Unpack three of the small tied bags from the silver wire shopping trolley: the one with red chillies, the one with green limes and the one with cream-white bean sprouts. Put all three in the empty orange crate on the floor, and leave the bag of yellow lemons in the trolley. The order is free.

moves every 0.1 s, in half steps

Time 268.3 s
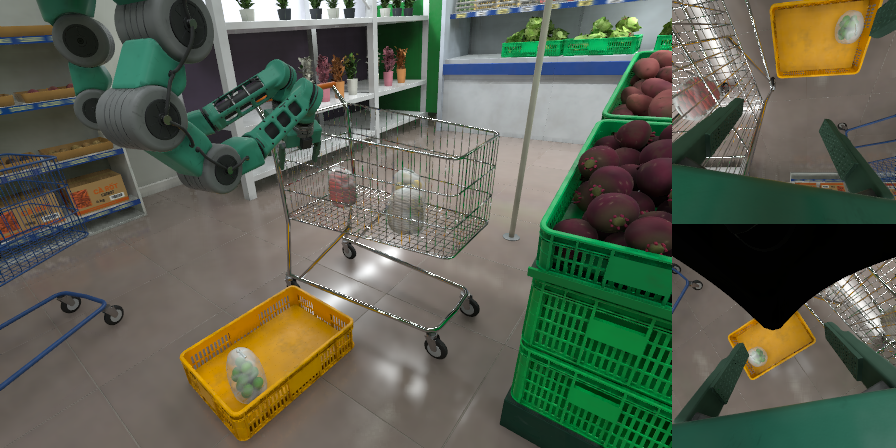C527 R460588544478587545589500546104e428553435 L447584568490598519411500454104e369551524

R500458500e501458501 L500458500e500458500
R500460500e500458500 L500460500e500460500
R500460500e500460500 L500460500e500460500
R500460500e500460500 L500460500e500460500
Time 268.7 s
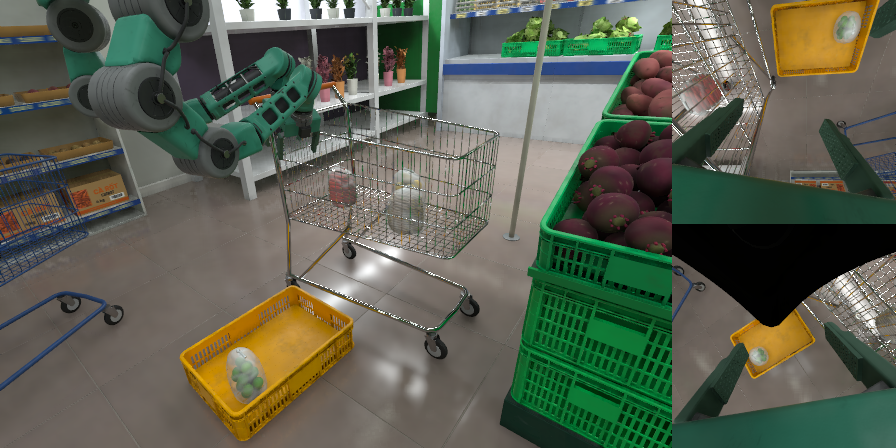C527 R460580544478587544589500546104e428545435 L447576568490598519411500454104e369542524

R500460500e501460501 L500460500e500460500
R500460500e500460500 L500460500e500460500
R500462500e500460500 L500464500e499462499
R500468500e500462500 L500470500e497464500
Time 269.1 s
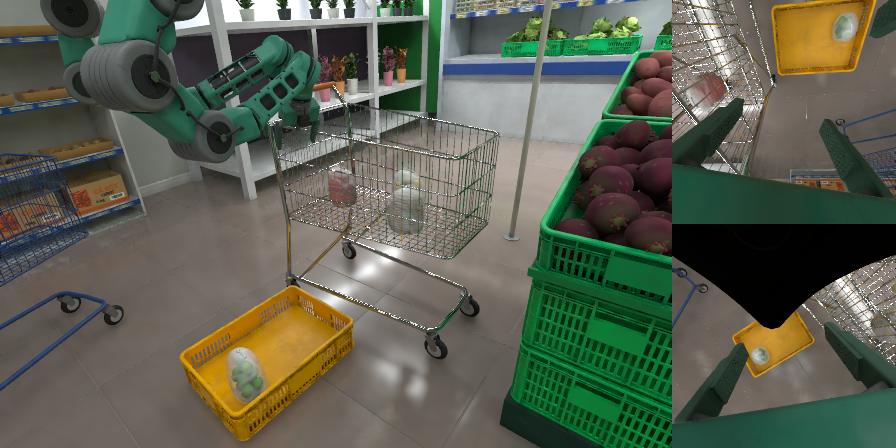C527 R460572544478587545589500546104e428537435 L447568568490598519411500454104e369534524

R500480500e499470499 L500478500e497472500
R499488499e500482500 L500488500e499484499
hold
R500498500
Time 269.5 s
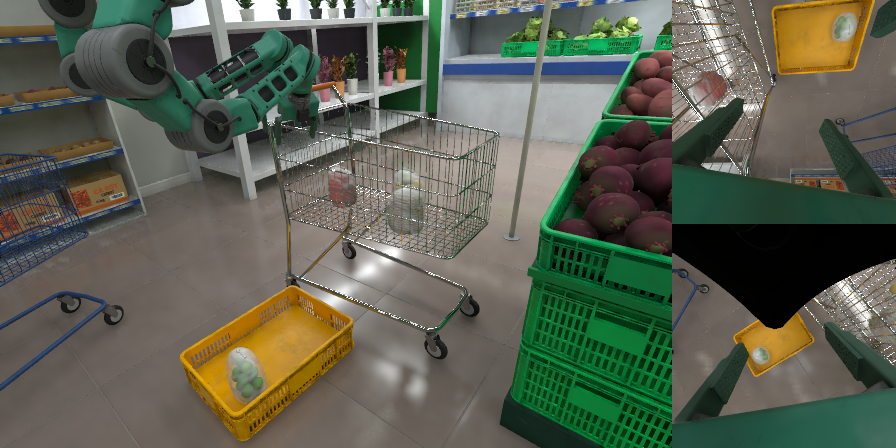C527 R460569544478587544589500546104e427533435 L447565568490598519411500454104e368531524

L500498500
hold
hold
B501500500
B505499502
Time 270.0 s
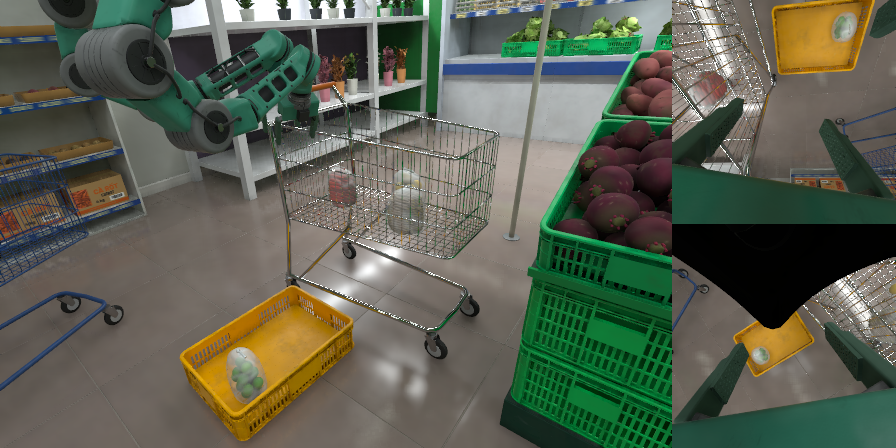C527 R460569544478587545589500546104e428533435 L447565568490598519411500454104e369531524

B512498506
B521497511
R503498503 B530495515
B538494518
